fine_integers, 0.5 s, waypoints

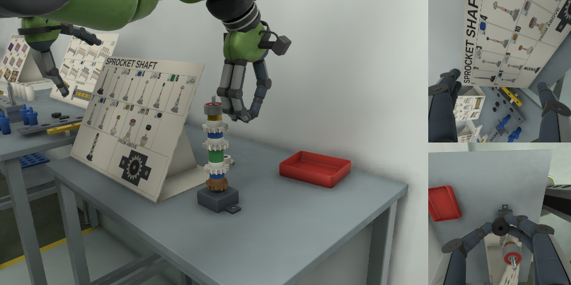R 370 -228 196, 0 1 -100, -97 24 0, 21, tips 0 -20 144, 12 17 146, -12 20 146. L 402 220 263, 69 0 -72, -72 0 -69, 126, tips 0 75 145, 12 -74 147, -12 -74 147. Base. Camera -205 -493 350, 82 48 -32, 49 -87 -4
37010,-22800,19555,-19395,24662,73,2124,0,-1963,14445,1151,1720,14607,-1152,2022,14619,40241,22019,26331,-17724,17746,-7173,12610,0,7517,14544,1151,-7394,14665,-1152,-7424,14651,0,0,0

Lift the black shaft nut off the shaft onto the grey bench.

40643,-27279,7535,-16840,26456,13,567,0,-363,13845,1152,520,14207,-1152,422,14119,40289,22047,26309,-17726,17745,-7173,12610,0,7520,14542,1152,-7389,14668,-1152,-7425,14651,4,-9,-2
